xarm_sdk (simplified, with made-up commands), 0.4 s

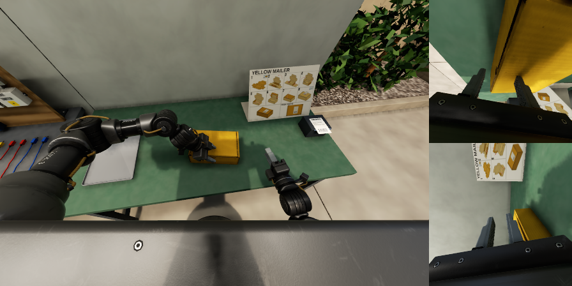R 426 -229 169, 98 18 -13, -9 -22 -97, 24. L 464 6 96, 12 -54 -83, 99 -3 16, 58. Base. Head 0 56. Camera 121 -1 699, 56 0 -83, 0 -100 0
right.set_servo_cartesian([425.8, -228.8, 169.5, -97.7, -11.6, -78.1])
right.set_gripper_position(184)
left.set_servo_cartesian([463.9, 5.9, 96.5, 169.0, 31.7, 82.3])
left.set_gripper_position(448)
base.move(0.0, 0.0, 0.0)
head.move(-0.1, 56.0)

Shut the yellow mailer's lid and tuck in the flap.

right.set_servo_cartesian([430.0, -242.4, 176.1, -96.7, 1.3, -77.3])
left.set_servo_cartesian([463.3, 5.8, 87.4, 170.7, 31.8, 83.2])
left.set_gripper_position(230)
base.move(-0.1, 0.0, 0.0)
